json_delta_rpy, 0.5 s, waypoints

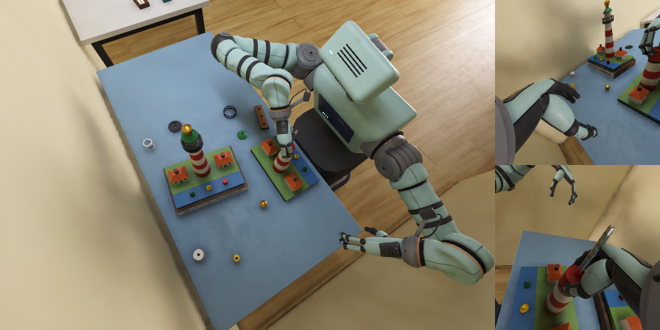R 397 26 184, -27 23 -93, 62 78 2, 30, tips 13 17 104, 18 58 105, 3 60 105. L 410 332 221, -13 -42 -90, -96 30 0, 60, tips 13 -3 104, 18 -76 105, 3 -75 105. Base. Camera 712 222 819, -24 -31 -92, -85 52 5

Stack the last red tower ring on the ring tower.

{"right": {"position": {"x": -0.1, "y": 0.1, "z": -9.9}, "rotation": {"roll": -0.1, "pitch": 0.0, "yaw": 0.0}, "grip": 0.18, "thumb": {"thumb_x": 0.9, "thumb_y": 24.4, "thumb_z": -7.5}, "index": {"index_x": -1.8, "index_y": -14.1, "index_z": -4.5}, "middle": {"middle_x": 1.6, "middle_y": -9.0, "middle_z": -3.0}}, "left": {"position": {"x": -0.1, "y": 0.1, "z": -0.1}, "thumb": {"thumb_x": 0.1, "thumb_y": 0.6, "thumb_z": -0.3}, "index": {"index_x": -0.1, "index_y": 0.7, "index_z": 0.0}, "middle": {"middle_x": 0.1, "middle_y": 0.4, "middle_z": 0.0}}}
